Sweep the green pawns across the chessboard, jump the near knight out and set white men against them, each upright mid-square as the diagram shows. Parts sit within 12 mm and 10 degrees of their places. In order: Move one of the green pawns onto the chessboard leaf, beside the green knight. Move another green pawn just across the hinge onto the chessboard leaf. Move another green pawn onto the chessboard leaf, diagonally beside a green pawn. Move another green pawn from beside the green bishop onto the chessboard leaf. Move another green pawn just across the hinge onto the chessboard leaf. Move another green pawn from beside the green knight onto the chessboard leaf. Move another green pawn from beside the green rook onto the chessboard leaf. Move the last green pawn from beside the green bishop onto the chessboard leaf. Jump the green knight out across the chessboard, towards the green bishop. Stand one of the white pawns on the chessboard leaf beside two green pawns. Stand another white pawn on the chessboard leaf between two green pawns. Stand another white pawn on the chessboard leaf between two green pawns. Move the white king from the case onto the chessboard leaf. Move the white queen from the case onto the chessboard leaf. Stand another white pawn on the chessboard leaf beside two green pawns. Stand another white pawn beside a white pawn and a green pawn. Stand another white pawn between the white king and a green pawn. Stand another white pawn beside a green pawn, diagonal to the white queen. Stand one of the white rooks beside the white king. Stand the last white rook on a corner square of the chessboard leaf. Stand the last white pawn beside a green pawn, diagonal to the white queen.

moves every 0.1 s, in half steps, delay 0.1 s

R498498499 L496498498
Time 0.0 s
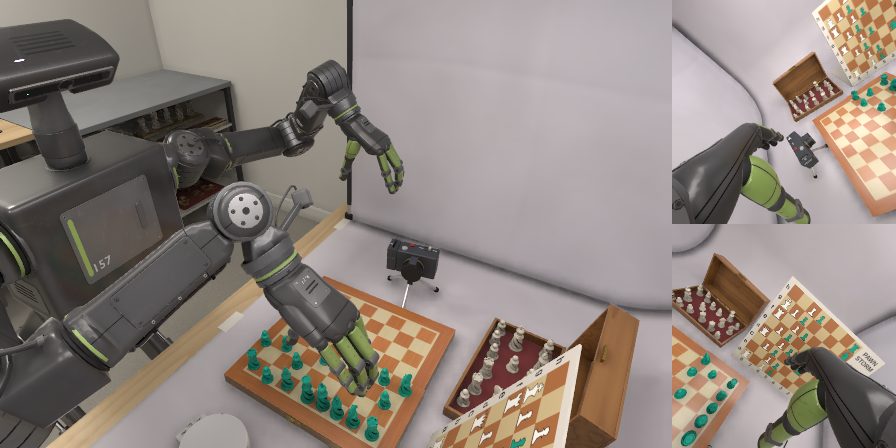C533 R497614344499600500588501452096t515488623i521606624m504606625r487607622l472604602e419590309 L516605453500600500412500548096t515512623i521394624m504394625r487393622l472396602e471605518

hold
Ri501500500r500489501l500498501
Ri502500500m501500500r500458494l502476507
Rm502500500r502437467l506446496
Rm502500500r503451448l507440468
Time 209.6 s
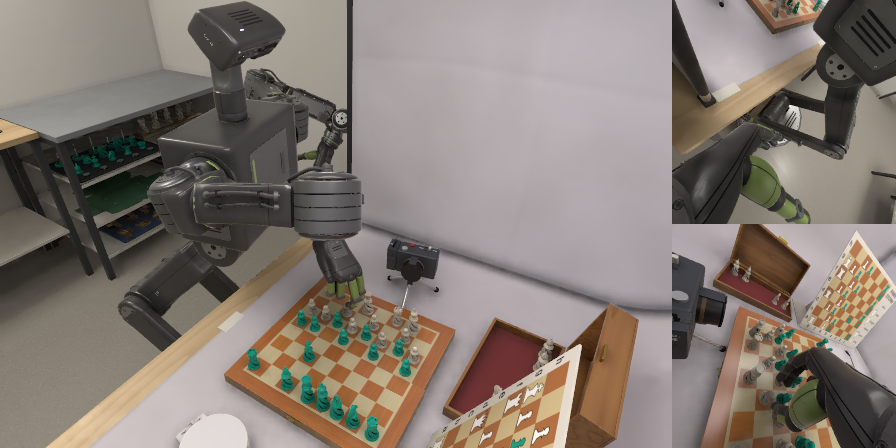C533 R504655419500600500552500415035t515522624i524572625m506572626r490540566l479540559e496573374 L467650552413548510476440576096t515512623i521394624m504394625r487393622l472396602e438591590

R530420461500504496500
R534424452498504495500
R535426450497506496500
R537432451497506496500
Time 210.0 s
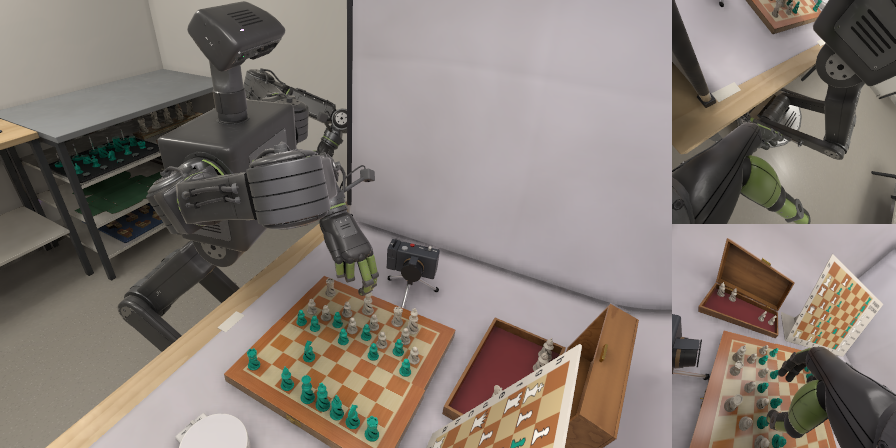C533 R510638411503600499550498413050t515514624i524579625m506579626r490540566l478539560e484562364 L467650552413548510476440576096t515512623i521394624m504394625r487393622l472396602e438592590

R538442452498506495500
R532468456498506495500
R523492465e480498486
R514502480499502497500
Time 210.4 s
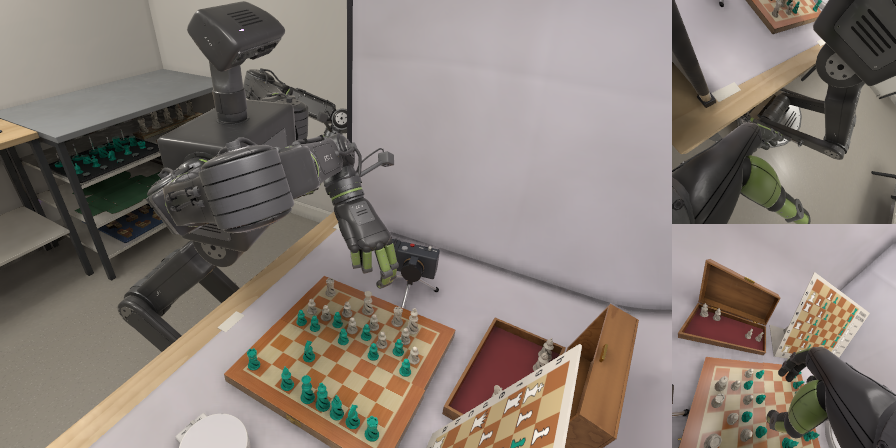C533 R517626402506600497546495411050t515514624i524579625m506579626r490540566l478539560e474559358 L467650552413548510476440576096t515512623i521394624m504394625r487393622l472396602e438592590

R506500492
hold
hold
hold
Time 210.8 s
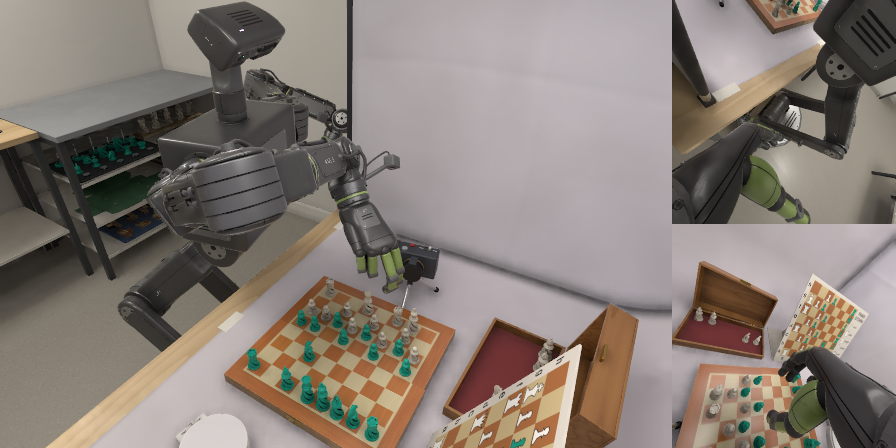C533 R519626399507600497545494411050t515514624i524579625m506579626r490540566l478539560e473559357 L467650552413548510476440576096t515512623i521394624m504394625r487393622l472396602e438592590

hold
hold
hold
hold
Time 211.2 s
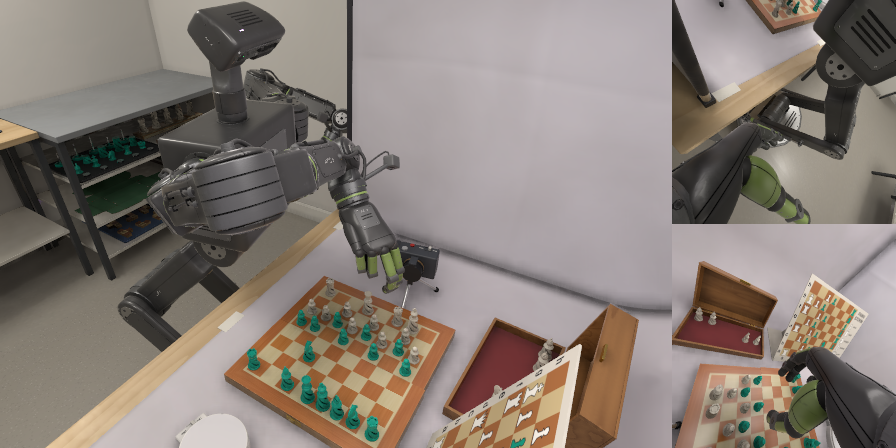C533 R519626399507600497545494411050t515514624i524579625m506579626r490540566l478539560e473559357 L467650552413548510476440576096t515512623i521394624m504394625r487393622l472396602e438592590

hold
hold
hold
hold
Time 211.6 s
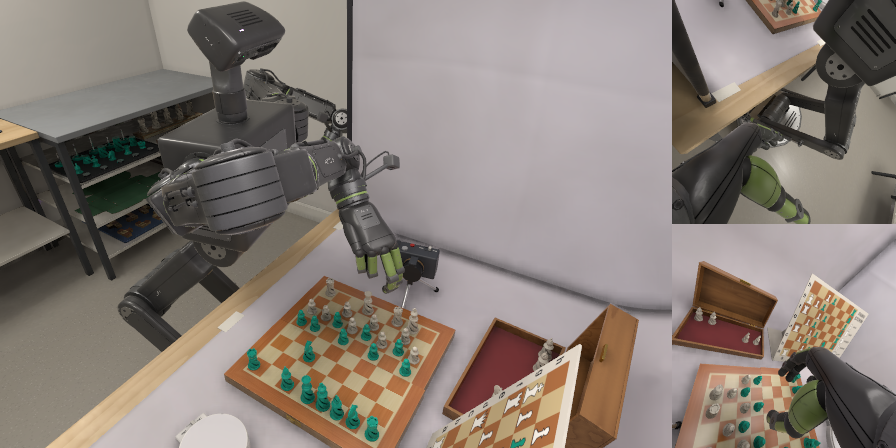C533 R519626399507600497545494411050t515514624i524579625m506579626r490540566l478539560e473559357 L467650552413548510476440576096t515512623i521394624m504394625r487393622l472396602e438592590

done
